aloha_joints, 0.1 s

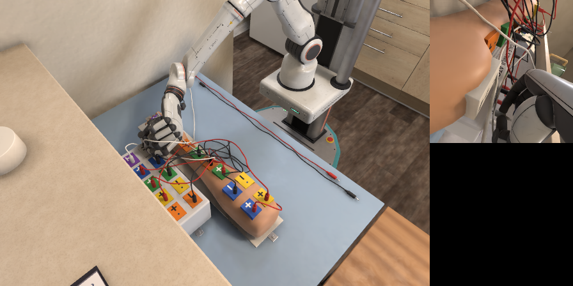R joints 15 28 103 95 60 129, 834 -25 138, 96 -8 -25, 9 100 1, 0, tips 24 54 153, 26 80 156, 9 63 90, -14 59 81, -31 59 72. Torso joints 362. Base. Camera 1013 553 860, -39 -48 -79, -74 67 -3
[0.258, 0.491, 1.794, 1.667, 1.047, 2.253, 0.00, 0.024, 0.054, 0.153, 0.026, 0.080, 0.156, 0.009, 0.063, 0.090, -0.014, 0.059, 0.081, -0.031, 0.059, 0.072, 0.362, 0.000, 0.000, 0.000]

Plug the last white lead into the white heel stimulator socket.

[0.259, 0.506, 1.797, 1.673, 1.050, 2.234, 0.00, 0.028, 0.075, 0.142, 0.031, 0.058, 0.142, 0.009, 0.064, 0.089, -0.014, 0.061, 0.080, -0.030, 0.059, 0.073, 0.361, 0.000, 0.000, 0.000]
